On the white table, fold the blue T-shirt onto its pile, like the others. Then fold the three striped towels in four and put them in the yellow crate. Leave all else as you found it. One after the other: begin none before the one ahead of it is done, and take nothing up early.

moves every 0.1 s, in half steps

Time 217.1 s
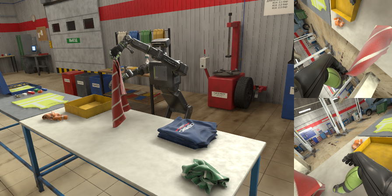C516 R423609735493547412400500508080t515499624i521594625m504594625r487595622l472596607e422613840 L435541679489543410585458469000t518465623i522449626m504455625r488453622l473451610e523543728

R492500516507494499500t500512500i500488500m500488500r500489500l500491502 L497500518502504506500
R485504532514490502500i500488500l501490503 L486504534504508512500
R484504541517486502500t500511500i500488500m500488500r500489500l500487501 L483506539506510513500
R484504541516486500500t500509500i500495500m500495500l500493499 L481506541507510512500e507500489
R481504541516486500500t500503500i500496500m500495500r500495500 L480506539507510512500i496524488
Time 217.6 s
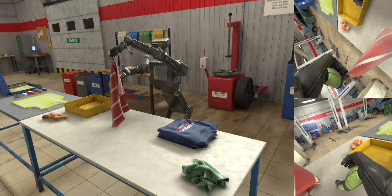C516 R418611744502558418400499497050t515515625i521579625m504580625r487581622l473579609e423605853 L429543688478545414586468461000t518465623i522449626m504455625r488453622l473451610e527543723

R480504539516486500500t500502500r500495500 L480506539506510513500
R482504538516488500500t500502500i500498500m500499500 L482506538506508513500
R482504538516488500500t501512498i500493499m500497499 L482504538507508512500
R482504538516486500500t500504500i500498500m500498500 L480504539507510512500
R483504537514486502500t500498500i500502500m500499500 L483506537504510512500
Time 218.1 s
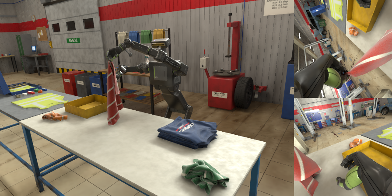C516 R413613755511569428401500484039t515521624i521574625m504576625r487577622l473579609e427593868 L422545699465547419586481452000t518465623i522449626m504455625r488453622l473451610e527545721

R492502525512490503500m500501500 L501516520505506509500
R499500511510492503500i500502500 L518526501505502503500
R502498503507492502500 L528530488504500502500e527506463
R502500503507492502500 L528532488504500502500e529506466
R502500506507492502500 L527530492506500501500
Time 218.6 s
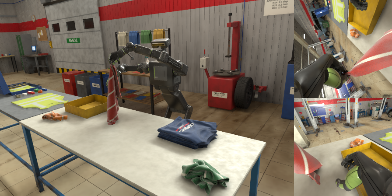C516 R412615758516575436403500476045t515517624i521577625m504577625r487577622l473579609e429589872 L426552698462548421586486450000t517465623i522448626m504455625r488453622l473451610e534547712

R502500506507492502500 L526530494506500501500
R501500504507494502500 L526528494504500502500
R502500503507494502500 L527530492504500502500
R502500503508492504500 L527530489507498502500
R501500504508492504500 L527530489
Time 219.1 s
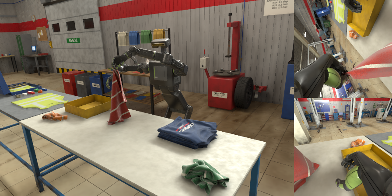C516 R411615760518580442405499469045t515517624i521577625m504577625r487577622l473579609e429589872 L433561696462552423586490451000t517465623i522448626m504455625r488453622l473451610e541551703

R502500506508492501500 L527528492504500502500
R502500506508492501500 L528530493506500501500
R503500500508492504500 L532536489508498501500
R503502498507492505500 L537544486510496503500
R506502498509492505500 L543548483511496501500e537524470
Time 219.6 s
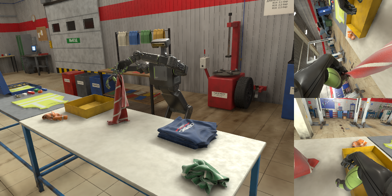C516 R411617760520584450407499462045t515517624i521577625m504577625r487577622l473579609e428590870 L441572693463556426587494452000t517465623i522448626m504455625r488453622l473451610e549556696

R507502497509492505500 L543546483511496501500e540520473
R505502496509490505500 L542546485512494503500
R503502498508492504500 L540544486511494501500
R504500499505496503500 L525526493506498501500
R503498500501498502500
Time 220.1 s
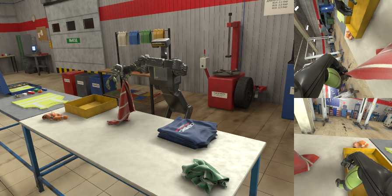C516 R412618760520588457410499456045t515517624i521577625m504577625r487577622l473579609e426592867 L449583689464561430589499454000t517465623i522448626m504455625r488453622l473451610e558562689

L503498500
hold
hold
hold
hold
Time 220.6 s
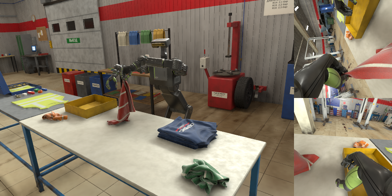C516 R412618760520588457410499456045t515517624i521577625m504577625r487577622l473579609e426592868 L449583689464561430589499454000t517465623i522448626m504455625r488453622l473451610e558562689

L502496499
hold
hold
hold
hold
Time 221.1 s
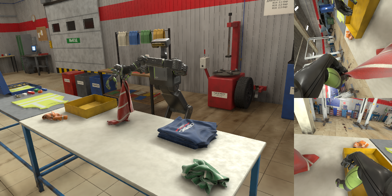C516 R412618760520588457410499456045t515517624i521577625m504577625r487577622l473579609e426592868 L449583689464561430589499454000t517465623i522448626m504455625r488453622l473451610e558562689

R504498499504496502500 L521520494504498502500
R506500498508492504500 L538540487510496503500
R506502495509492505500 L545548482512494503500
R506502495508492507500 L542548482512494503500
R504502499508490507500 L542548485511496501500
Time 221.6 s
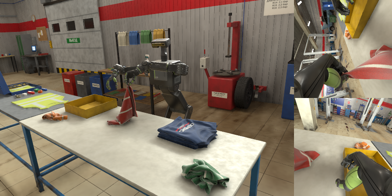C516 R413619759519591464414498450045t515517624i521577625m504577625r487577622l473579609e425594865 L458594685466567434591505458000t517465623i522448626m504455625r488453622l473451610e567569685

R504502499509490505500 L543546486511496501500
R504502499509492505500 L543546486511494501500e541526490
R505502496509492505500 L542548485511494501500e542526492
R505502496509490505500 L540548483512496503500e543528493
R505502496509490505500 L542548482512496503500
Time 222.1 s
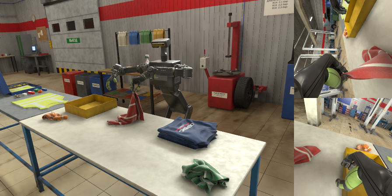C516 R413620759517595474419499442045t515517624i521577625m504577625r487577622l473579609e424596861 L468608681467573440592511463000t517465623i522448626m504455625r488453622l473451610e578577683

R506502498509492505500 L543546483511494501500
R506502498509492505500 L542546485511494501500
R508502491508492507500 L540546483511494501500
R512502483505494506500 L542546482514494502500
R512502480505494506500e492508471 L543546481514492502500
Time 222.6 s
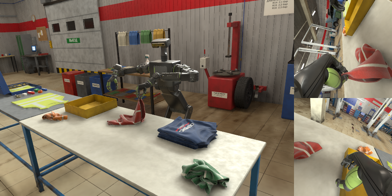C516 R415622756514597482423500436045t515517624i521577625m504577625r487577622l473579609e422598855 L479622676470579447594516470000t517464623i522448626m504455625r488453622l473451610e590585683

R512502480507492505500e492506471 L543544481514490502500
R512502480507492505500e492508468 L542544482514492502500
R513504482506494508500e492508468 L542546482514492502500
R512502480506494508500 L542544482514490502500
R513502482507494505500 L540542483515490503500
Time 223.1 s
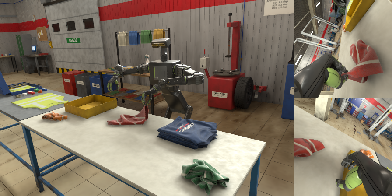C516 R417623751509599489428499431045t515517624i521577625m504577625r487577622l473579609e420600847 L491635671472585456596521481000t517464623i522448626m504455625r488453622l473451610e601591685

R512504480505494506500 L539544482515492503500
R512504480505494506500 L541546480516492500500
R512504480507492505500 L541544480514492502500
R512502483505492506500 L541544480514492502500
R512504483506494508500 L542546482514492502500
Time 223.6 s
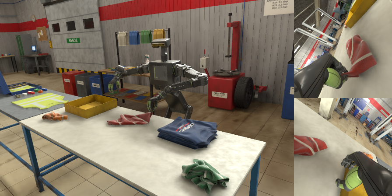C516 R420625745504600495432499426045t515517624i521577625m504577625r487577622l473579609e419602838 L501648666474590466597525492000t516464623i522448626m504455625r488453622l473451610e610594688

R512504483508494507500 L542544482514492502500
R512502480507494505500 L540546483514492502500
R511502481505494506500 L537542483513492500500
R507502489 L524524491508494501500
Le500496500
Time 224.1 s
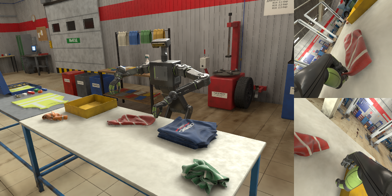C516 R422626741500600500436500423045t515517624i521577625m504577625r487577622l473579609e418602831 L510659662475593474596526501000t516464623i522448626m504455625r488453622l473451610e615596690

L500496503
hold
hold
hold
R500498503 L500498503
L498498504
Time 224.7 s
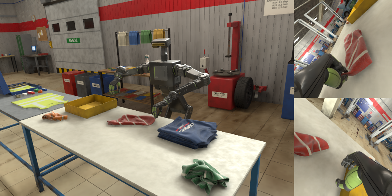C516 R422626741500600500436500424045t515517624i521577625m504577625r487577622l473579609e418602831 L510658662475593474596526501000t516464623i522448626m504455625r488453622l473451610e615595690

R500498503
R500498503500498500500 L500498503
hold
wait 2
E500507
E500529
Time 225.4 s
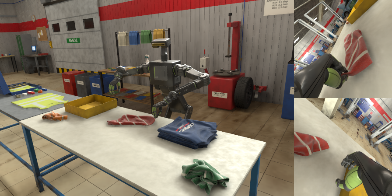C516 R422626742500600500436500423045t515517624i521577625m504577625r487577622l473579609e418602831 L510658662475593474596526500000t516464623i522448626m504455625r488453622l473451610e615595690

E500559
E500582
E500586
E500567
hold
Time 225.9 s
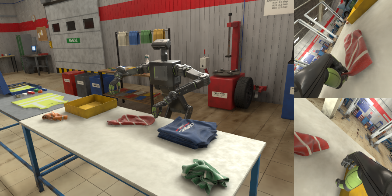C516 R422626742500600500436500423045t515517624i521577625m504577625r487577622l473579609e418602831 L510658662475593474596526500000t516464623i522448626m504455625r488453622l473451610e615595690

hold
hold
hold
hold
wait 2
L504474505502494499500
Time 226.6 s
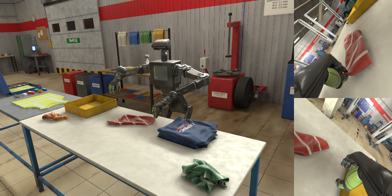C516 R422626742500600500436500423045t515517624i521577625m504577625r487577622l473579609e418602831 L510658662475593474596526501000t516464623i522448626m504455625r488453622l473451610e615595690

L505450509504488499500
L506440511506484501500
L509440511506484501500
L507440509506484501500
L507440509506484501500
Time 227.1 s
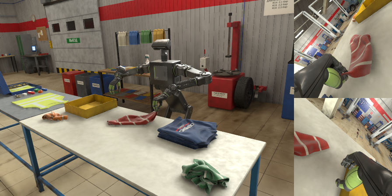C516 R422626742500600500436500423045t515517624i521577625m504577625r487577622l473579609e418602831 L511644664478594476595526515000t516464623i522448626m504455625r488453622l473451610e619592692

L507442509506484501500
L506440511506484501500
R501498502 L504440515507486502500
L504436517508486504500
L503436520510486503500
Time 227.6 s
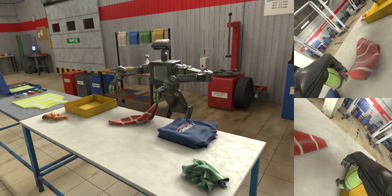C516 R422626741500600500436500423045t515517624i521577625m504577625r487577622l473579609e418602831 L513628668479595479591527530000t516464623i522448626m504455625r488453622l473451610e621589693

Re500502500 L502436522510486503500e499478498
L502436522511486504500
L503436520511486504500
L503436520510486503500
L502440519508486504500
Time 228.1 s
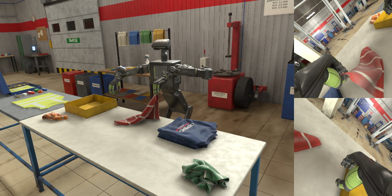C516 R422626741500600500436500423045t515517624i521577625m504577625r487577622l473579609e418602831 L514611673478597486585526545000t515464623i522448626m504455625r488453622l473451610e621584692

L503462513
L502486506
hold
hold
hold
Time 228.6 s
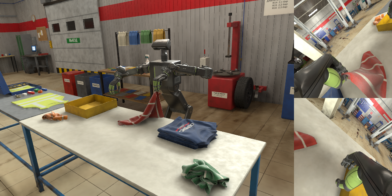C516 R422626741500600500436500423045t515517624i521577625m504577625r487577622l473579609e418602831 L514606675478597487584526548000t515464623i522448626m504455625r488453622l473451610e620582692

L500498503
hold
hold
hold
hold
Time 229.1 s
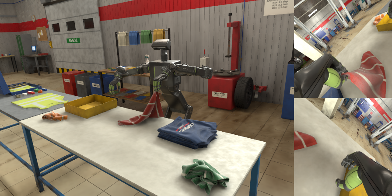C516 R422626741500600500436500423045t515517624i521577625m504577625r487577622l473579609e418602831 L514606675478597487584526548000t515464623i522448626m504455625r488453622l473451610e620582692

hold
hold
hold
hold
hold
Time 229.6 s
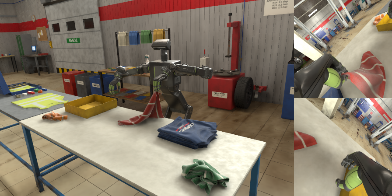C516 R422626741500600500436500423045t515517624i521577625m504577625r487577622l473579609e418602831 L514606675478597487584526548000t515464623i522448626m504455625r488453622l473451610e620582692

L483508495
L464516487
L458522485
L458522485
L459520487
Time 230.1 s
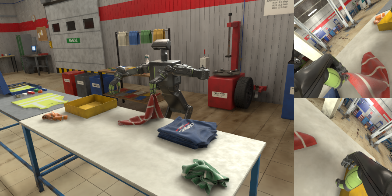C516 R422626741500600500436500423045t515517624i521577625m504577625r487577622l473579609e418602831 L505611671478597487584526548000t515464623i522448626m504455625r488453622l473451610e612584688

L459518487e460500486
L459520487
L459520487
L460526486
L463530486
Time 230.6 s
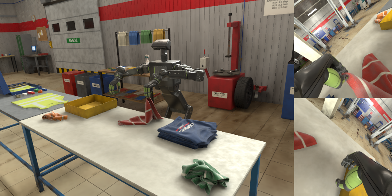C516 R422626742500600500436500423045t515517624i521577625m504577625r487577622l473579609e418603831 L493617667478597487584526548000t515464623i522448626m504455625r488453622l473451610e601585685

L463532486
L465530485
L465530485
L463532486
L463532486
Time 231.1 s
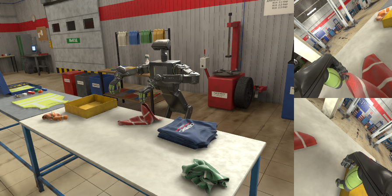C516 R422626741500600500436500423045t515517624i521577625m504577625r487577622l473579609e418603831 L483627663478597487584526548000t515464623i522448626m504455625r488453622l473451610e591590683

L462532484
L463532483
L465530485e459510500
L463530486
L463530486
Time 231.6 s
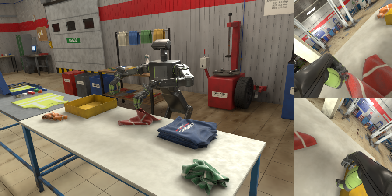C516 R422626742500600500436500423045t515517624i521577625m504577625r487577622l473579609e418602831 L472636658478597487584526548000t515464623i522448626m504455625r488453622l473451610e580593683

L464532487500500503500
L466528486498500504500
L467526488495500504500
L467526488
L466528486498500504500
